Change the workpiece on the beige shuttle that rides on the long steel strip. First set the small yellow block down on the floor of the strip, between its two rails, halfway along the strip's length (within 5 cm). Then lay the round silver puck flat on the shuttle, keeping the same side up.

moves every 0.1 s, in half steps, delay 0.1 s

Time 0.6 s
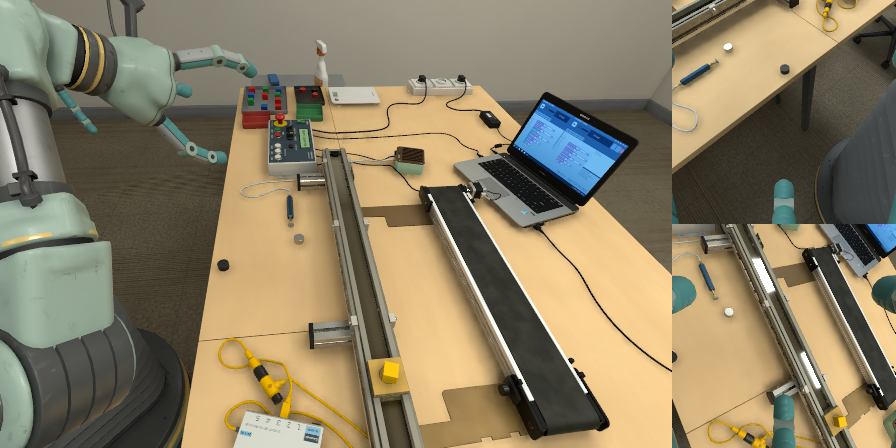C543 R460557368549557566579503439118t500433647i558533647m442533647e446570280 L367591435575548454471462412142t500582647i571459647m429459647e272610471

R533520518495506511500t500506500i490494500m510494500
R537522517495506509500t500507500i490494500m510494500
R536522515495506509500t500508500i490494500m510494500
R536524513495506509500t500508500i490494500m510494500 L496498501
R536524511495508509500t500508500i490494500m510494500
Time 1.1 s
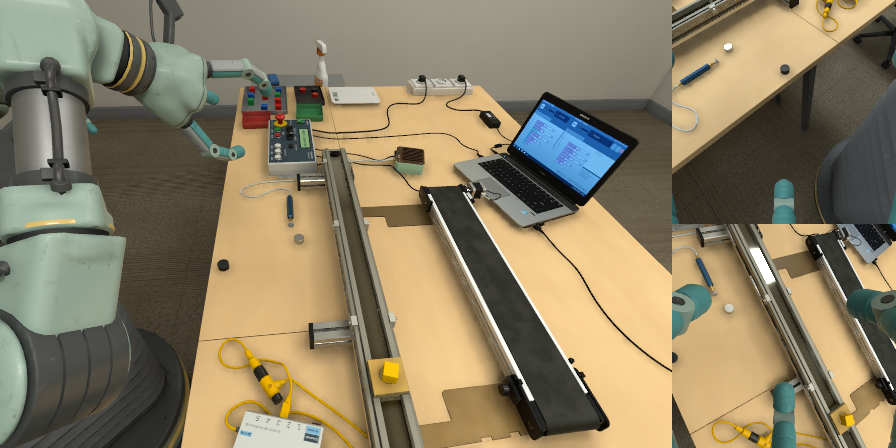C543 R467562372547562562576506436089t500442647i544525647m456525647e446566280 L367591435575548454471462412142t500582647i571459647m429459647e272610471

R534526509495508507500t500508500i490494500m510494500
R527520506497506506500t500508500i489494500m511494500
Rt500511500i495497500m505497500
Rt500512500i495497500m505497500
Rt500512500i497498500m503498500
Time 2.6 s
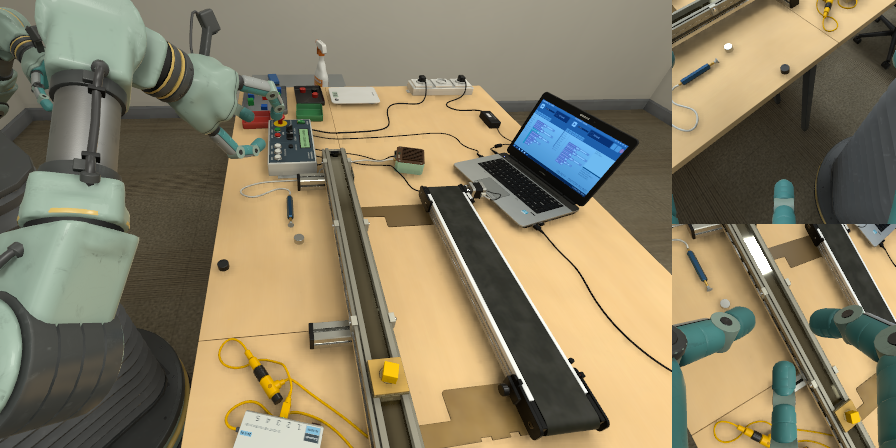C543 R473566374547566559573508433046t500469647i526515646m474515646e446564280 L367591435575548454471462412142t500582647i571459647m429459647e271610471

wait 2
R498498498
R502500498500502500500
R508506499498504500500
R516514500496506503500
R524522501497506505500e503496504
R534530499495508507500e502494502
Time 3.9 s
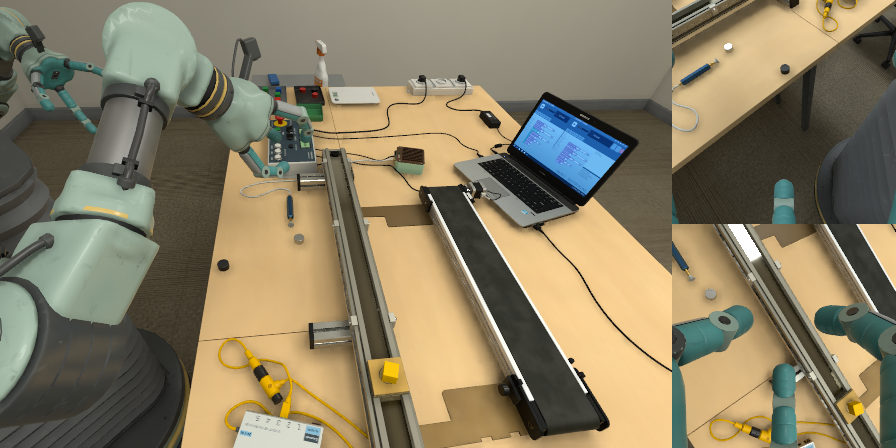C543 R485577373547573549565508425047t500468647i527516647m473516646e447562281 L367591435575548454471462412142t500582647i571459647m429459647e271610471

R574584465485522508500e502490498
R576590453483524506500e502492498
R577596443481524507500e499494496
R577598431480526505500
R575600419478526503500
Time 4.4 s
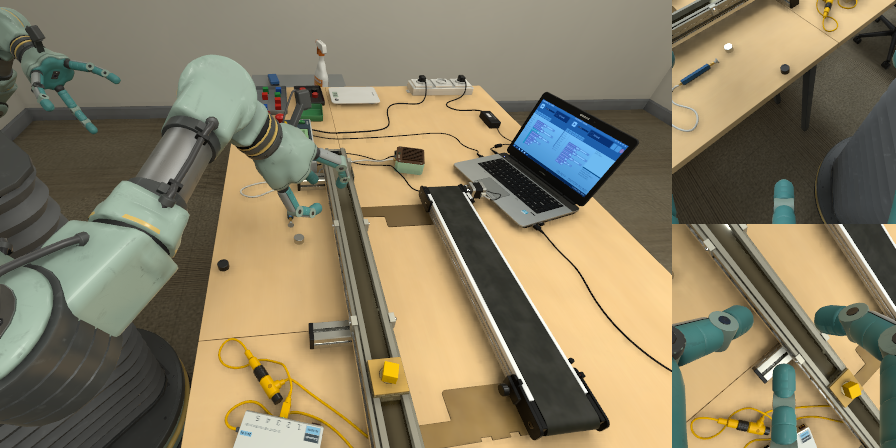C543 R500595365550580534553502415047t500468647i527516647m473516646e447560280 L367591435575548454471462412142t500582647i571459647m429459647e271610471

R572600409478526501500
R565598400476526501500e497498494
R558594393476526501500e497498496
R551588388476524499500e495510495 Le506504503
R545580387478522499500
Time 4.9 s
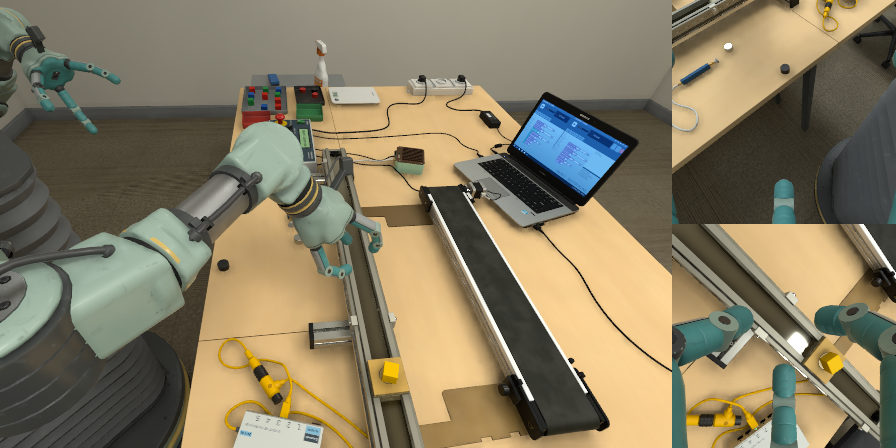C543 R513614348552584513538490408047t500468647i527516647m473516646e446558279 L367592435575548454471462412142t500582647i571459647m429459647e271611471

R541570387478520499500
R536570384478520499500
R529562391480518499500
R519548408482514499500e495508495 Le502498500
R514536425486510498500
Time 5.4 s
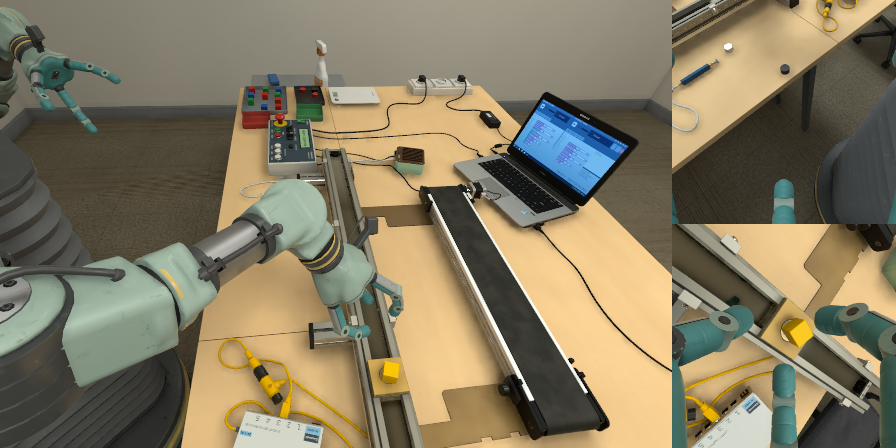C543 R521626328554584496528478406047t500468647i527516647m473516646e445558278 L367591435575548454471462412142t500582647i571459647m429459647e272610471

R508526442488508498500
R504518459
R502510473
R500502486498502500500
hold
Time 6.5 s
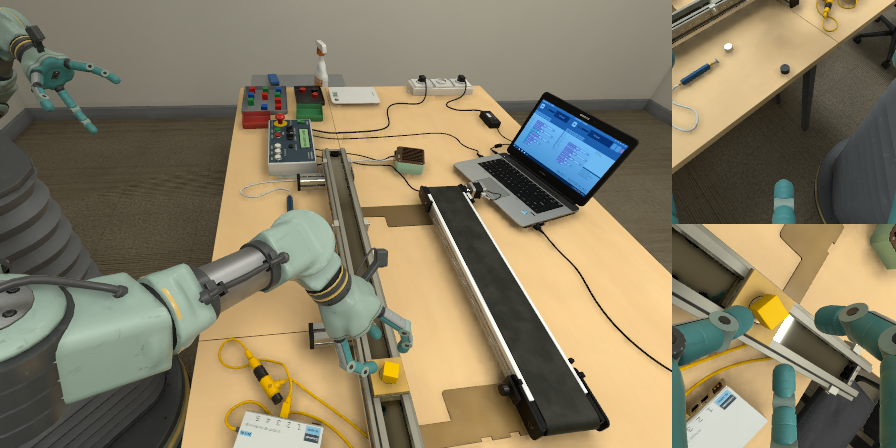C543 R523632319554584489524473407047t500468647i527516647m473516646e445559277 L367591435575548454471462412142t500582647i571459647m429459647e271610471

R533550489
R529552490
R523546493500500498500
R516538496
R508528497
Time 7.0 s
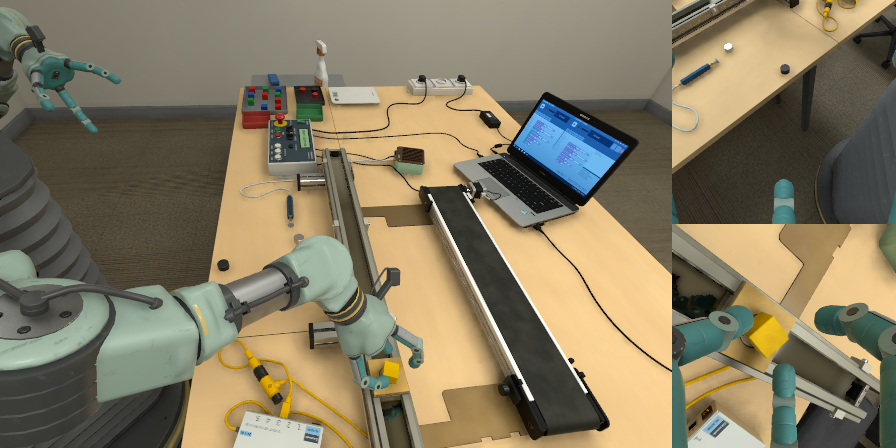C543 R529641318554584489524473407047t500468647i527516647m473516646e447565281 L367591435575548454471462412142t500582647i571459647m429459647e271610471

R504518497
hold
hold
hold
hold
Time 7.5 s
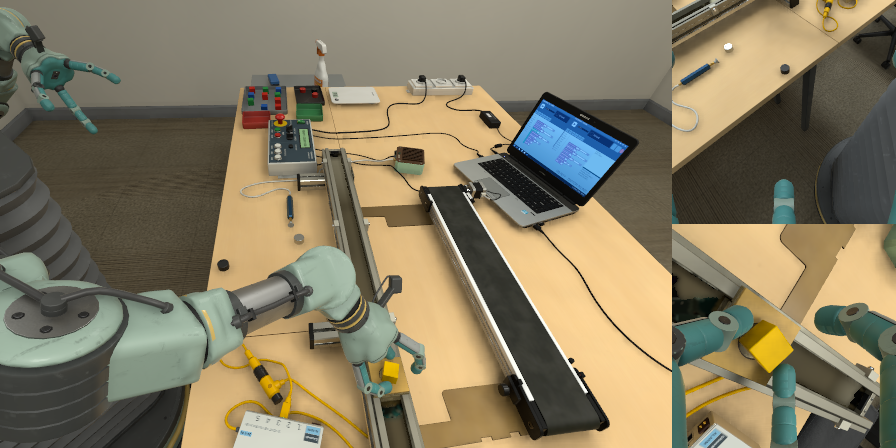C543 R530644318554583489524472407047t500468647i527516647m473516646e448567282 L367591435575548454471462412142t500582647i571459647m429459647e271610471

Rt500510500m509495500
Rt500513500m508495501
Rm509495500
Rm506497500
Rt500503499m506496499
Rt500504499m509494498
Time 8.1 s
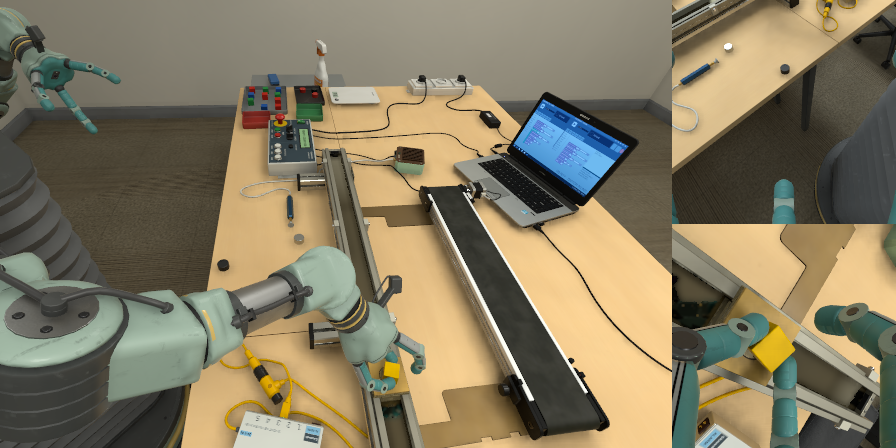C543 R530644318554583489524472407034t500479647i527516647m481512648e448567282 L367591435575548454471462412142t500582647i571459647m429459647e271610471

Rt500505498m510491496
Rt500506498m511490495
Rt500508497m510488493
Rt500510496m509487493
hold
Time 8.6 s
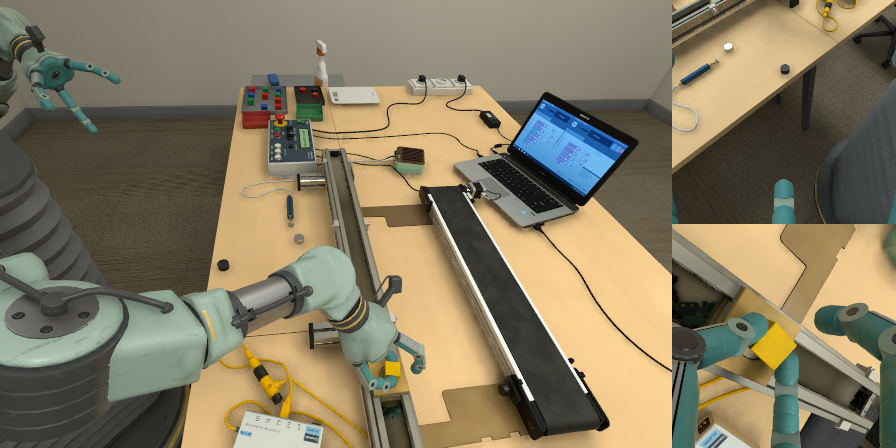C543 R530644318554583489524472407032t500479647i527516647m485511647e448567282 L367591435575548454471462412142t500582647i571459647m429459647e271610471

hold
R496484501
R496470501
R497452505
R495440509
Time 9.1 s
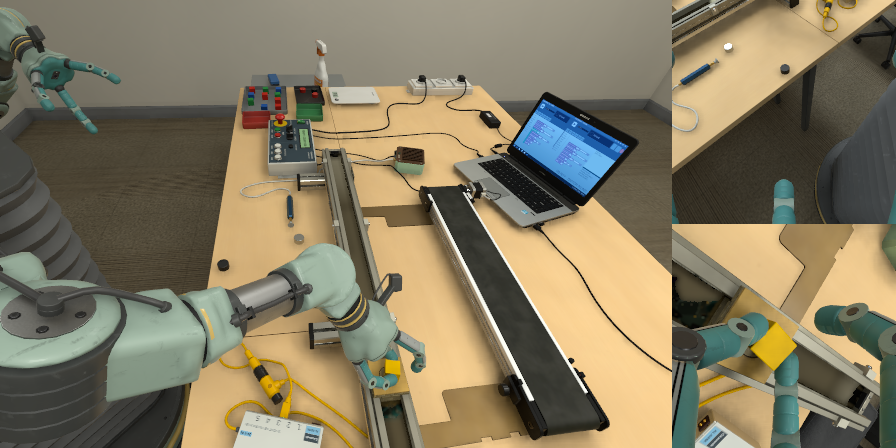C543 R530641318554583489524472407032t500479647i527516647m484511647e447566282 L367591435575548454471462412142t500582647i571459647m429459647e271610471

R494438517
R493442521
R495458519
hold
hold
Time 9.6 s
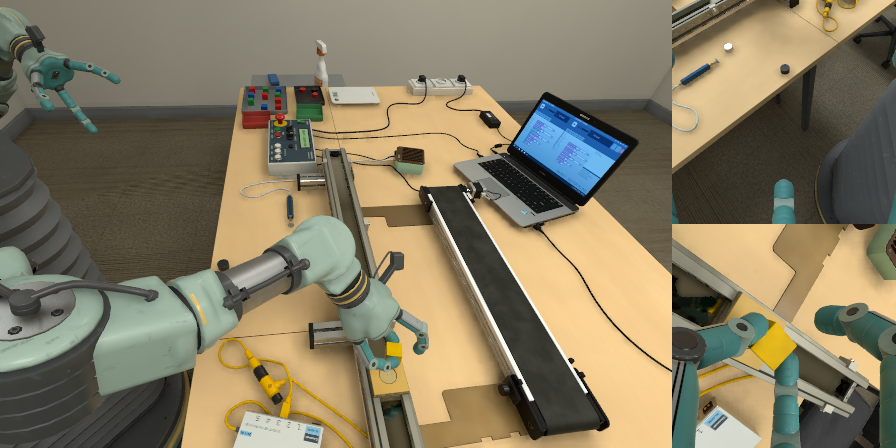C543 R529632321554583489524473407032t500479647i527516647m484511647e447564281 L367591435575548454471462412142t500582647i571459647m429459647e271610471

hold
hold
R495492521500498500500
R492488544500496500500
R488484572502492500500
R485482595502490500500
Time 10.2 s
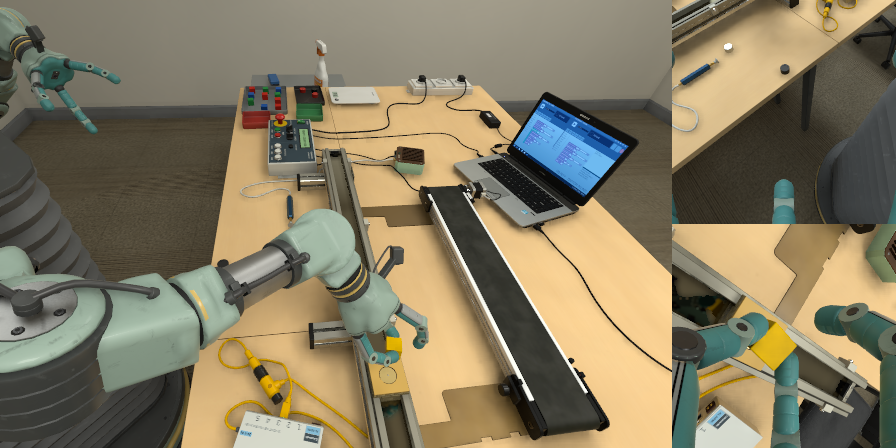C543 R529631324554584490525473407032t500479647i527516647m484511647e448565283 L367591435575548454471462412142t500582647i571459647m429459647e271610471

R484482615504486499500
R481484634504484499500e532540566
R480490644504482499500e533540576
R479496650504482499500
R479504650504482499500
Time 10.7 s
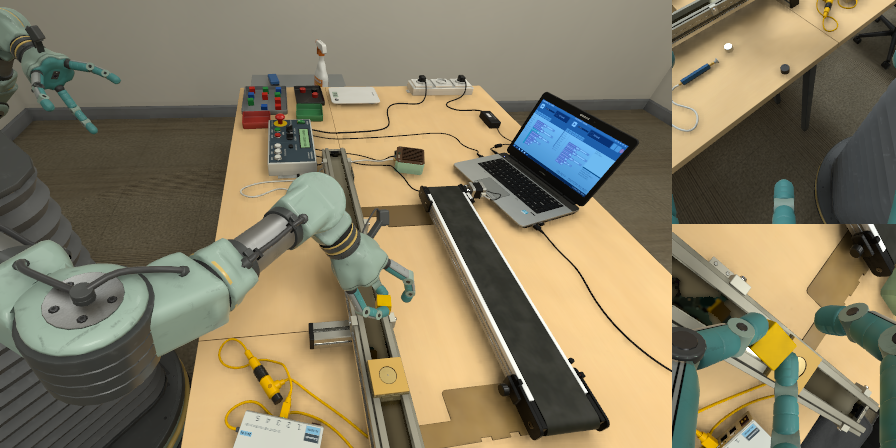C543 R526629347555584497533475409032t500479647i527516647m484511647e453572293 L367591435575548454471462412142t500582647i571459647m429459647e271610471

R480514646504482499500
R481528636504484499500
R483540622504486499500
R484552603504488499500
R485560583
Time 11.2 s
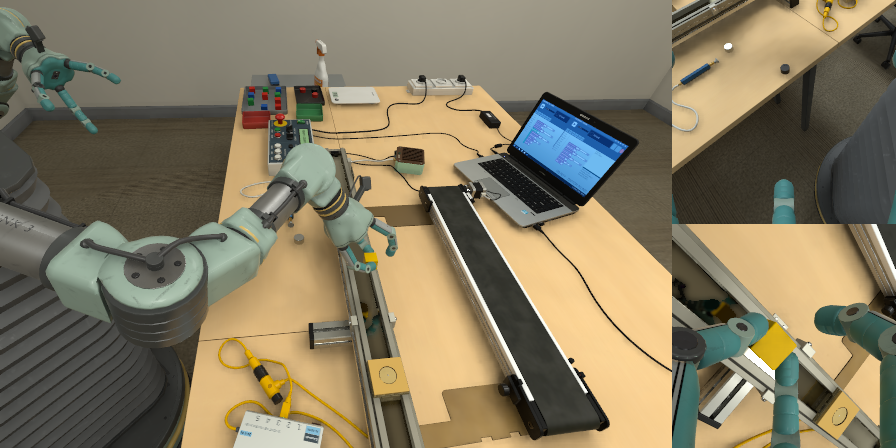C543 R523634373554584504543477413032t500479647i527516647m484511647e457580310 L367592435575548454471462412142t500582647i571459647m429459647e271610471

R488566560502494498500
R492566542
R493562525e499526535
R496554515
R495542509
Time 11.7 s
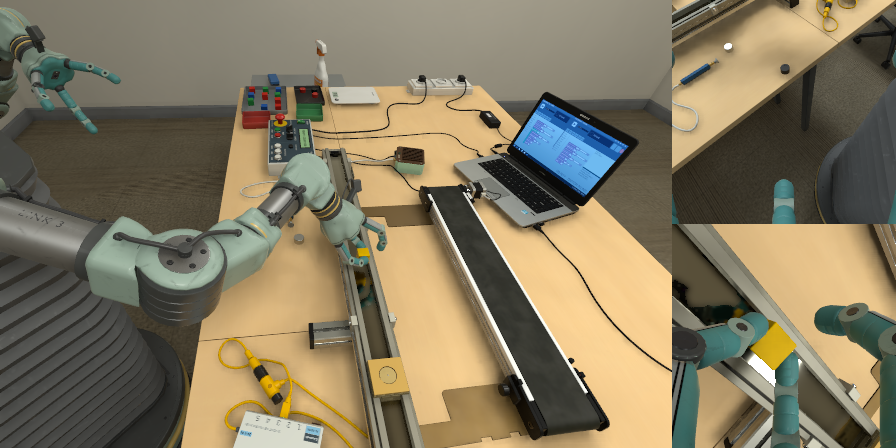C543 R521646383555583507546477414032t500479647i527516647m484511647e456587317 L367592435575548454471462412142t500582647i571459647m429459647e271610471

R496530503
R496518501
hold
hold
Rt500502499m499497499
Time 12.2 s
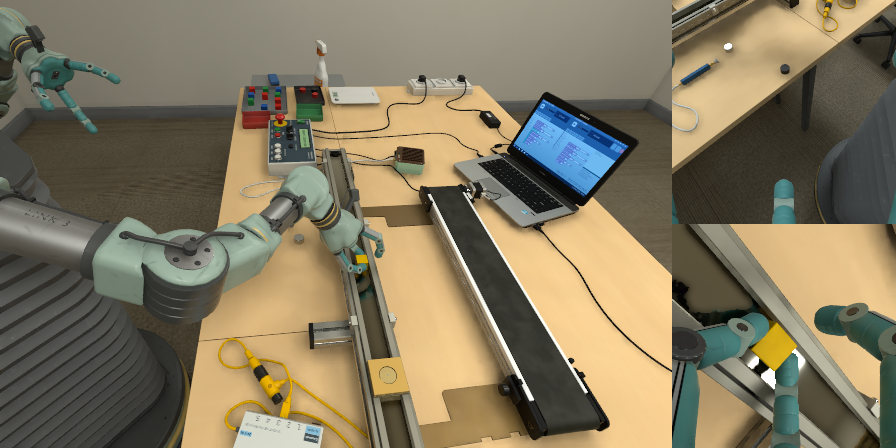C543 R521651384555583507546477414032t500480647i527516647m484511647e456588318 L367591435575548454471462412142t500582647i571459647m429459647e271610471

Rt500503499m498496499
Rt500504499m498494499
Rt500504499m500496499
Rt500501500m501498500
R498496498t500499500m501501500
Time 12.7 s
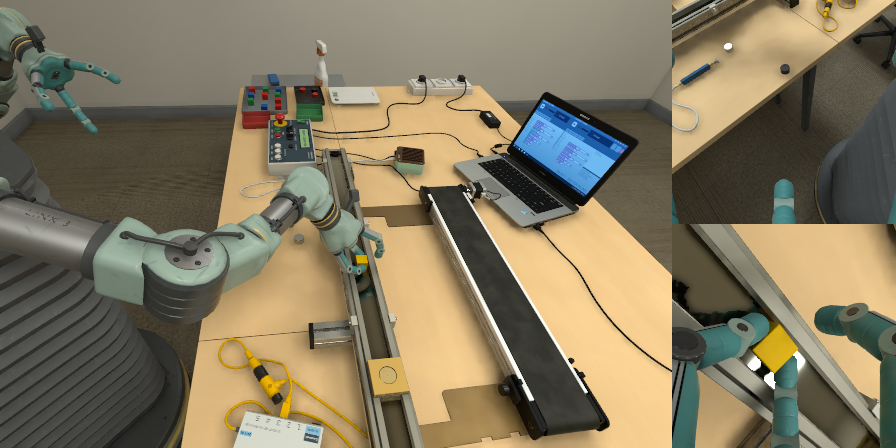C543 R521652384555583507546477414033t500480647i527516647m482512647e456588318 L367592435575548454471462412142t500582647i571459647m429459647e271610471

R500494498t500497500i502501500m499501500
R502490500t500496500i504502500m498502500
R502484500t500495500i505503500m496502500
R500476500t500490499i506503500m491504500
R496466501t500492499i502501500m492503499
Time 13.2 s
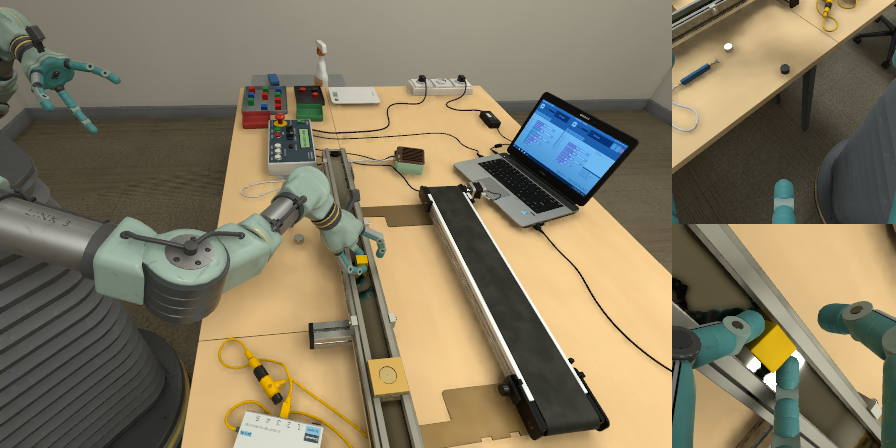C543 R521651384555583507546477414041t500475647i531518647m480515647e456588318 L367591435575548454471462412142t500582647i571459647m429459647e271610471

R490454503i499499500m494501499
R476442514500494502500t500499500i496498500m497500500
R457434524498486502500i495497500
R431436542496474503500
R409446555496466503500
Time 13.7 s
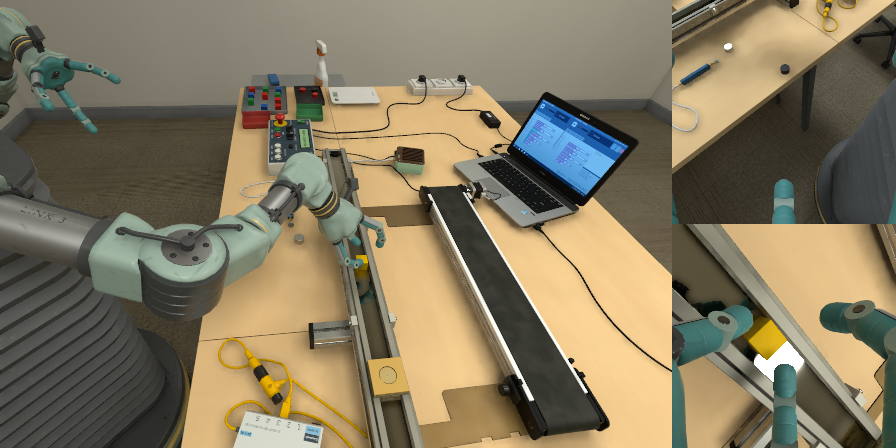C543 R518642386554584509549477416049t500468647i529517647m473516647e457583317 L367591435575548454471462412142t500582647i571459647m429459647e271610471

R390462566496460501500
R379480574496456501500
R374500578496454501500
R374516580496454499500
R382532577498456498500
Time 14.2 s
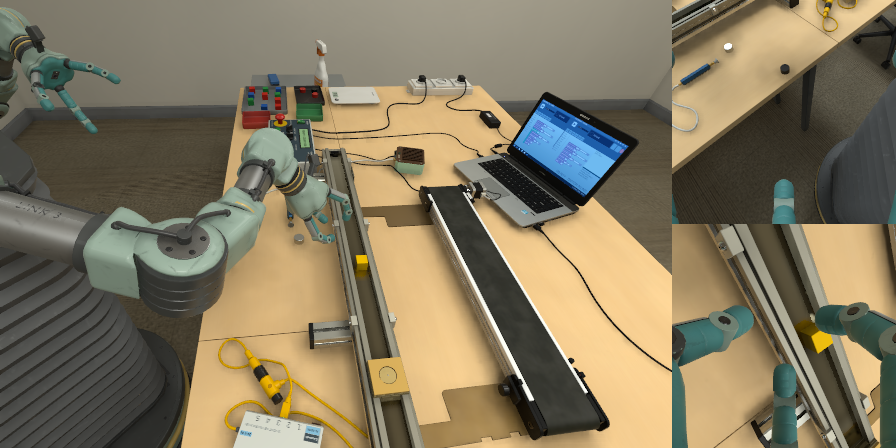C543 R497637399550584520569475432048t500468647i528516647m473516647e458582318 L367591435575548454471462412142t500582647i571459647m429459647e271610471

R391546572498458498500e499522538
R406556564498460498500e500516542
R423562555499464496500e502506542
R441566543499470496500e503498538
R460566534499476496500e503496538
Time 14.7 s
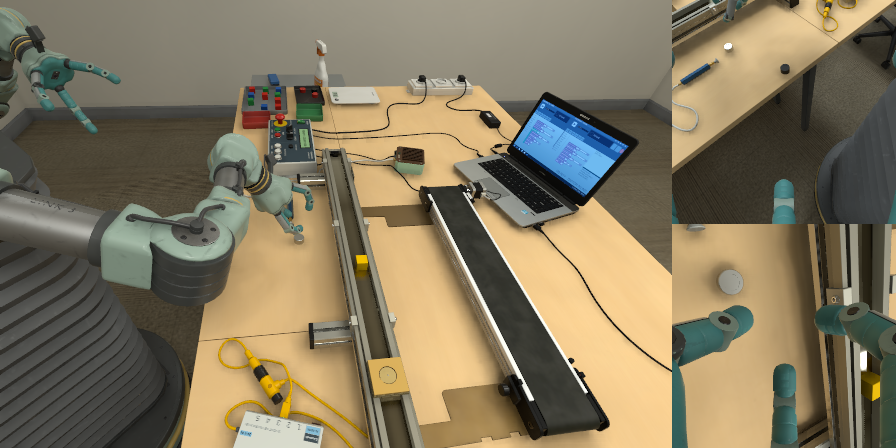C543 R479647412545584531584473452048t500468647i528516647m473516647e458585325 L367591435575548454471462412142t500582647i571459647m429459647e271610471

R475562522e503496536
R488554516e501502532
R493536507e501500520
R496520503
hold
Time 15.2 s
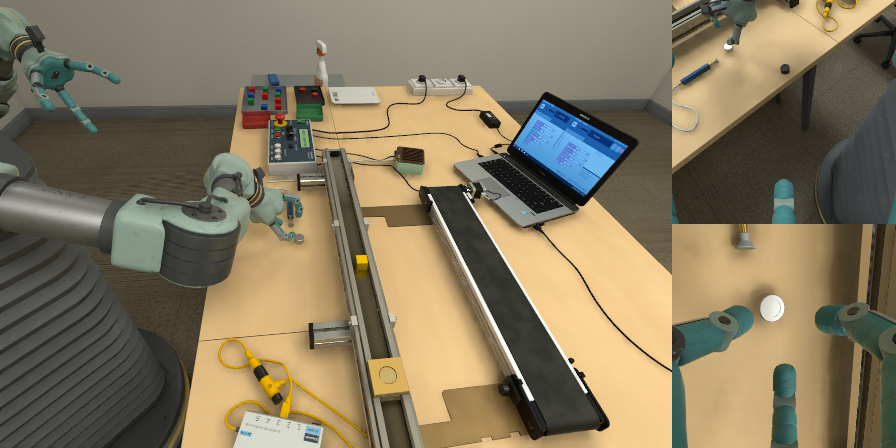C543 R475658416543583535587472460048t500468647i528516647m473516647e458585329 L367592435575548454471462412142t500582647i571459647m429459647e271610471

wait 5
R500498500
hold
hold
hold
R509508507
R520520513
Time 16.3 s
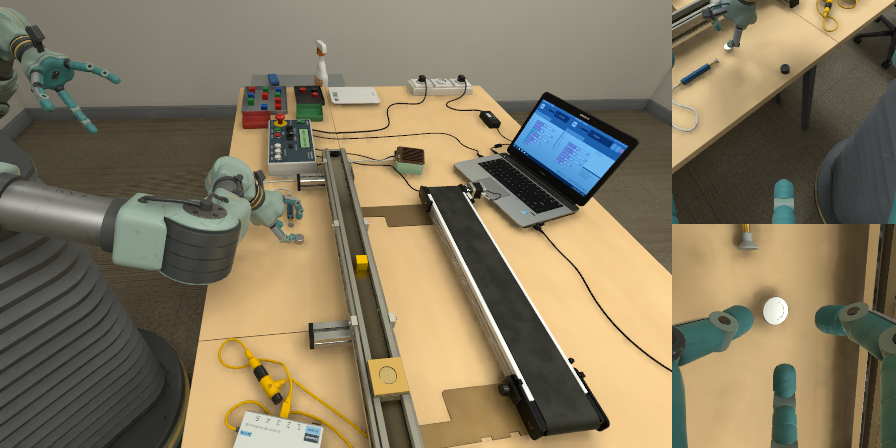C543 R475658416543583535587472460048t500468647i528516647m473516647e458585330 L367591435575548454471462412142t500582647i571459647m429459647e271610471

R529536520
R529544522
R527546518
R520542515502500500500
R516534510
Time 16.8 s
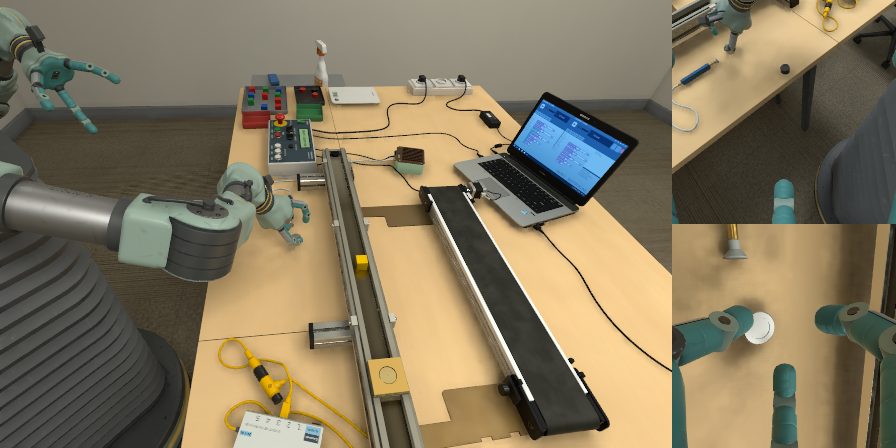C543 R480666420543583535587472460048t500468647i528516647m473516647e456589335 L367592435575548454471462412142t500582647i571459647m429459647e271610471

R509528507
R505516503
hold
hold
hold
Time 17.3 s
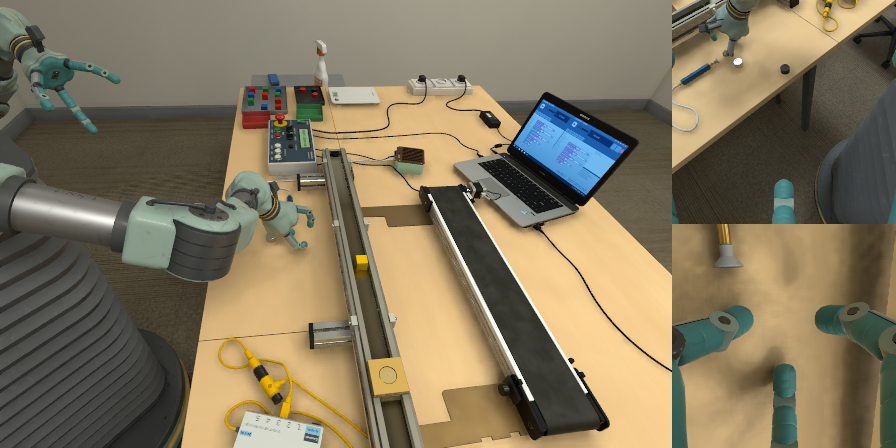C543 R482670421543583535587472459048t500468647i528516647m473516647e455592336 L367591435575548454471462412142t500582647i571459647m429459647e271610471

hold
hold
R498482500
R500466502500498500500
R507448509500490500500
R517440518500478500500
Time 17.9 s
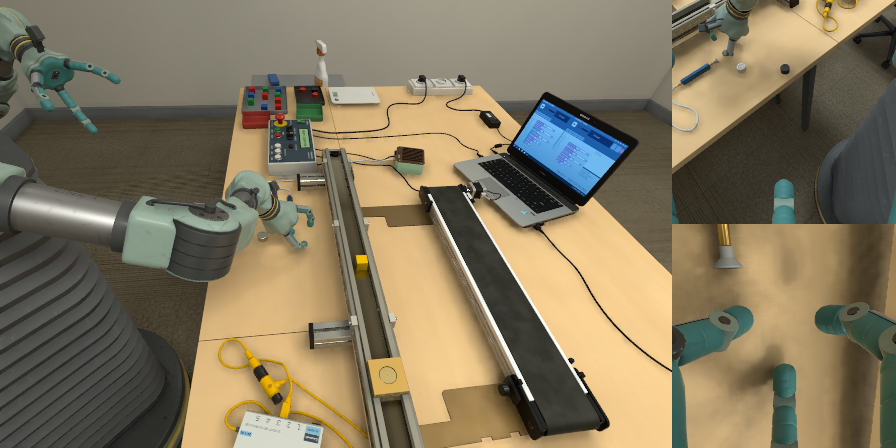C543 R482668422543583536587472460048t500468647i528516647m473516647e456590336 L367592435575548454471462412142t500582647i571459647m429459647e271610471

R529448530500466500500
R536466541500456500500
R539496545500452500500
R536520541502454500500
R527536531502466500500
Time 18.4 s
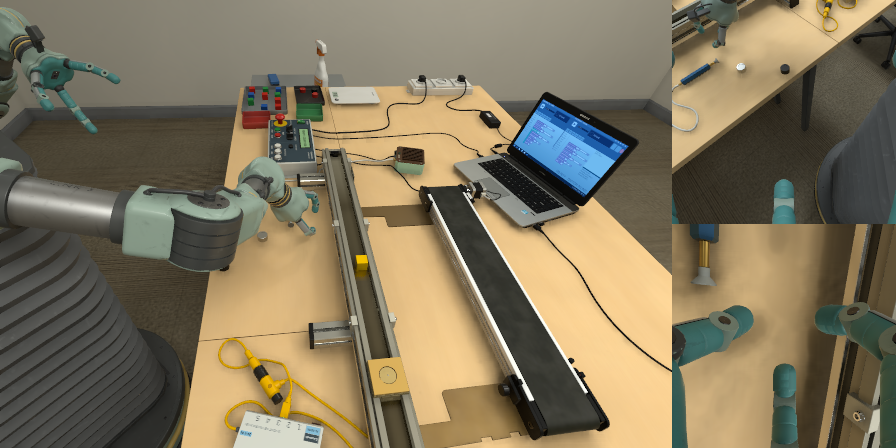C543 R487662428533584544594472481048t500468647i528516647m473516647e457586338 L367591435575548454471462412142t500582647i571459647m429459647e271610471

R519542520502478498500
R508538511
R503530504502496498500
R498520500
R498510498
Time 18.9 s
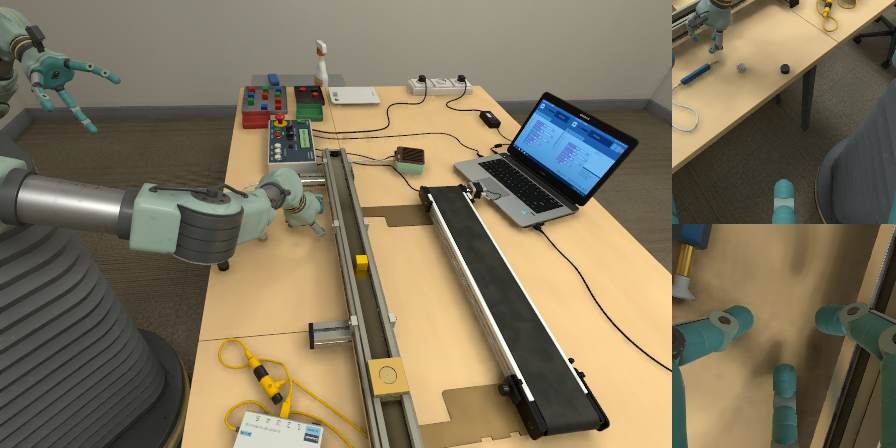C543 R490669432528583548596472493048t500468647i528516647m473516647e455590342 L367591435575548454471462412142t500582647i571459647m429459647e271610471

hold
hold
hold
R496478499
R489456495
R478432489500496500500
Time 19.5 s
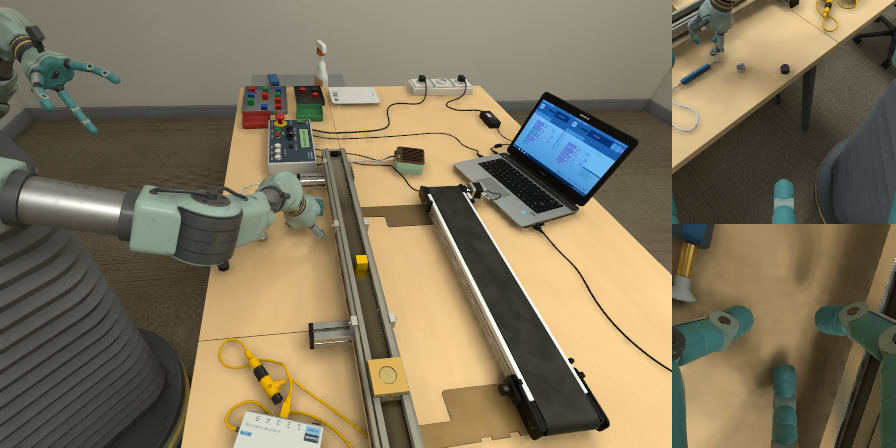C543 R490669432528583549596472493048t500468647i528516647m473516647e456590341 L367592435575548454471462412142t500582647i571459647m429459647e271610471

R461418481498494500500
R433416471498490502500
R408420461498488502500
R388436451498486502500
R380454448498486500500
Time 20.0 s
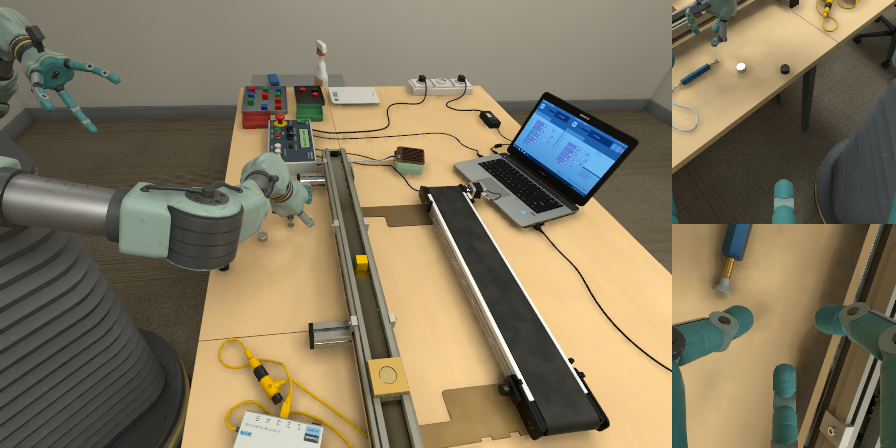C543 R478655427525583550596472498048t500468647i528516647m473516647e459581331 L367591435575548454471462412142t500582647i571459647m429459647e271610471

R382474450498488500500
R390490453498488500500
R403506457498490502500
R418518463498492502500
R436530473500494502500
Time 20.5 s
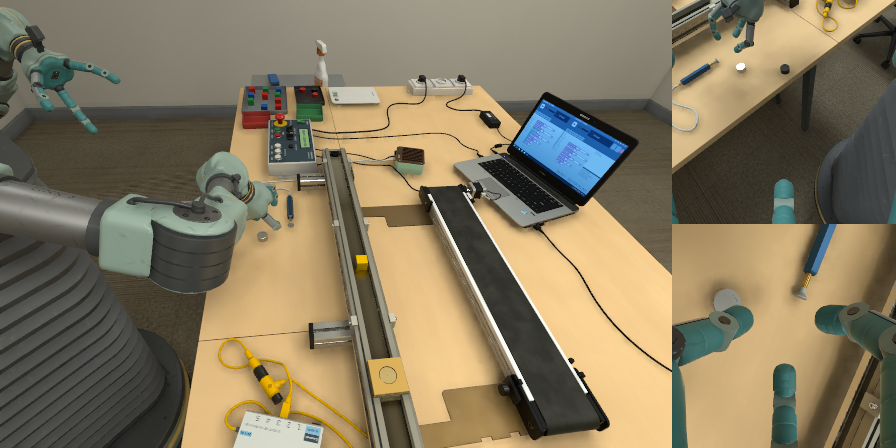C543 R459653418521584550596473506048t500468647i528516647m473516647e459580322 L367592435575548454471462412142t500582647i571459647m429459647e271610471

R455534482500496500500
R472528488
hold
hold
hold
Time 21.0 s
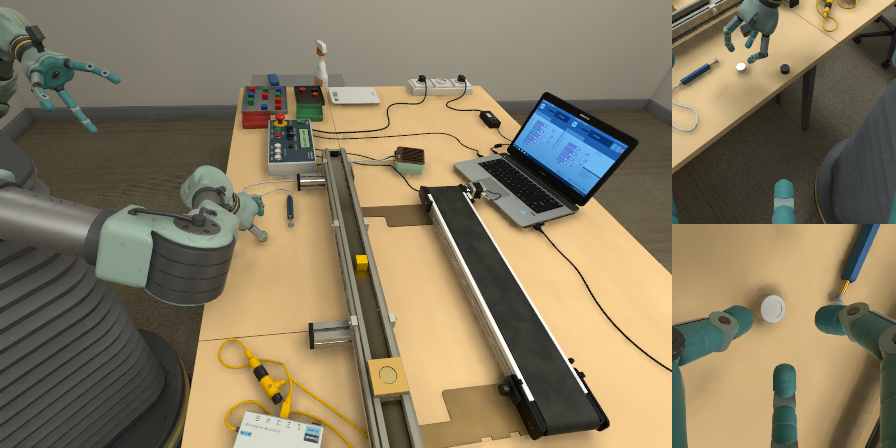C543 R453658415520584551596473507048t500468647i528516647m473516647e458584321 L367592435575548454471462412142t500582647i571459647m429459647e272610471

hold
R504508512
R507522523
R513538533e498520543
R513546537
R512548531
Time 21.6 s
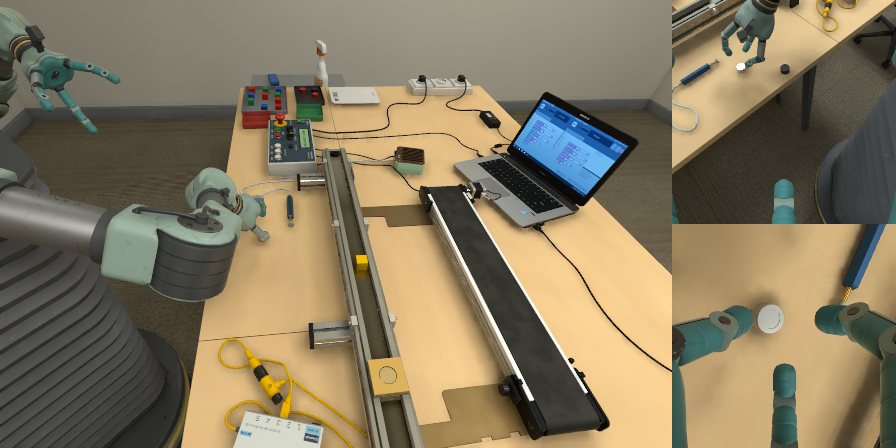C543 R455663419520584550596473507048t500468647i528516647m473516647e457586326 L367592435575548454471462412142t500582647i571459647m429459647e272610471

R510544525
R506536515
R503528510
R501516506
hold
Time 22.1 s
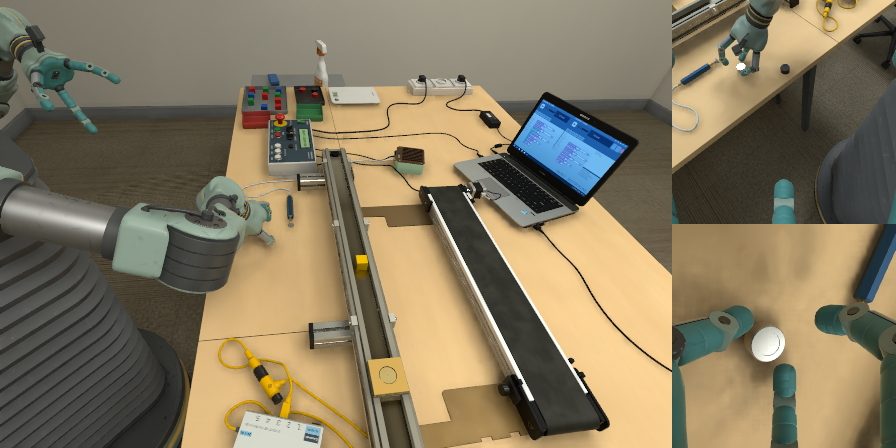C543 R456670423520584551596473507048t500468647i528516647m473516647e456590330 L367591435575548454471462412142t500582647i571459647m429459647e272610471

hold
hold
hold
Rt500511500m509494500
hold
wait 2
